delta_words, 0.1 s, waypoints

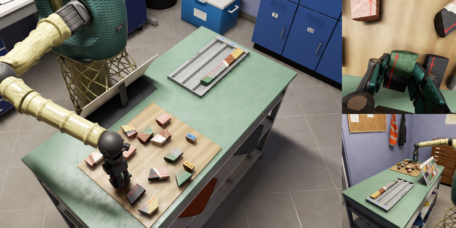R -205 1140 621, 1 100 0, 68 0 -73, 47. Base. Camera 1210, 0 77 64, 100 0 0

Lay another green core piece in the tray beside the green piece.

R right 10 up 30 away 10 tipleft 1 close 8 B500500500
